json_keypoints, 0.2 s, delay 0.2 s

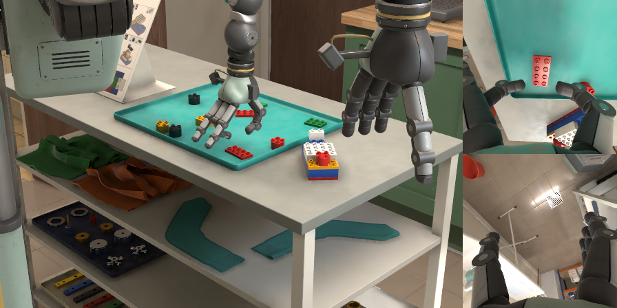R 383 -551 345, 0 0 -100, 0 100 0, 126, tips 0 -75 145, 23 74 147, 0 74 147, -23 74 147. L 429 219 48, -5 -1 -100, 93 36 -5, 43, tips 0 32 129, 23 -101 131, 0 -28 130, -23 -99 132. Base. Camera -42 -1297 702, 26 88 -40, 96 -29 -1
{"right": {"points": [383.6, -550.8, 464.8, 383.3, -623.7, 344.7, 383.4, -477.6, 345.0], "thumb": [0.0, -75.3, 145.1], "index": [23.0, 73.6, 146.7], "middle": [0.0, 73.6, 146.7], "ring": [-23.0, 73.6, 146.7]}, "left": {"points": [435.2, 220.6, 168.3, 458.6, 230.2, 46.9, 400.2, 208.0, 50.0], "thumb": [0.0, 31.9, 129.2], "index": [23.0, -100.5, 131.1], "middle": [0.0, -28.4, 130.3], "ring": [-23.0, -99.3, 132.2]}, "base": [0.0, 0.0, 0.000]}

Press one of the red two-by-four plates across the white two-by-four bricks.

{"right": {"points": [383.1, -550.9, 465.1, 382.8, -623.7, 344.9, 382.9, -477.6, 345.2]}, "left": {"points": [435.4, 220.2, 165.4, 458.1, 229.6, 43.8, 399.7, 207.4, 47.3], "thumb": [0.0, 31.6, 128.6], "index": [23.0, -103.0, 129.5], "middle": [0.0, -29.2, 130.9], "ring": [-23.0, -102.3, 129.4]}}
